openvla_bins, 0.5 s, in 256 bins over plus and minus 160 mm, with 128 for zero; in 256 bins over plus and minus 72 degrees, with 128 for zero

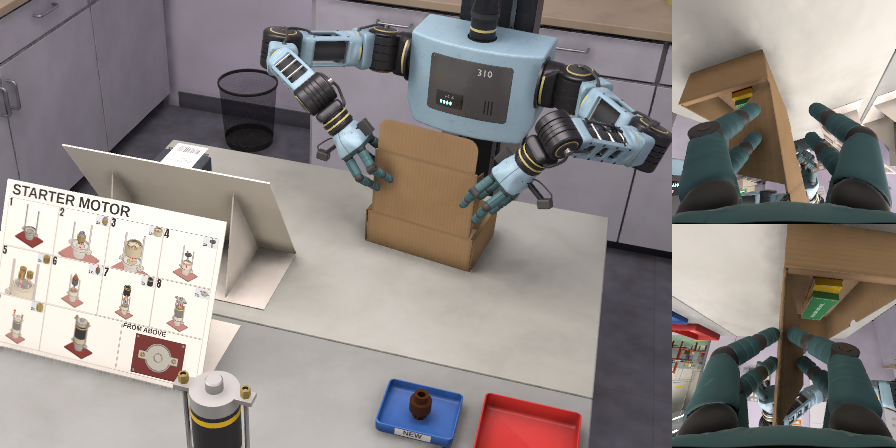R 97 -93 1851, 63 76 15, 36 -46 81, 6, tips 19 -11 129, 19 11 129, -19 22 130, -19 -13 129. L 281 -36 1759, -53 56 63, -62 25 -75, 50, tips 19 34 131, 19 -33 131, -19 -34 132, -19 33 131. Base. Camera 1124, 3 -83 -56

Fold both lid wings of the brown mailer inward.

131 131 126 129 136 122 0 128 131 127 128 123 126 128 126 128 128 132 126 128 128 128 128 128 128 114 128 128 128 128 128 128 128 129 127 128 128 128 128 128 128
